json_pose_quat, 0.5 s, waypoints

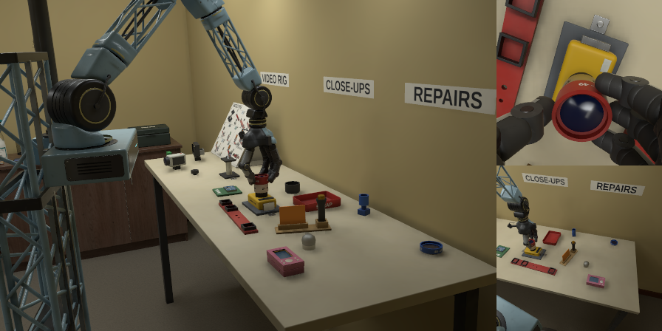R 572 308 116, -1 1 -100, 89 46 0, 50, tips 0 -35 176, 30 23 176, 0 38 178, -30 24 177. Base. Camera 307 -1366 564, 13 96 -23, 99 -15 -6
{"arm": {"position": [0.572, 0.308, 0.116], "rotation": [0.005, -0.518, -0.855, -0.001], "gripper": 0.050, "thumb": [0.000, -0.035, 0.176], "index": [0.030, 0.023, 0.176], "middle": [0.000, 0.038, 0.178], "ring": [-0.030, 0.024, 0.177]}, "base": [0.000, 0.000, 0.000]}

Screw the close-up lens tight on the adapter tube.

{"arm": {"position": [0.574, 0.310, 0.116], "rotation": [0.000, -0.863, -0.505, 0.005], "gripper": 0.035, "thumb": [0.000, -0.019, 0.171], "index": [0.030, 0.022, 0.176], "middle": [0.000, 0.024, 0.176], "ring": [-0.030, 0.021, 0.176]}}
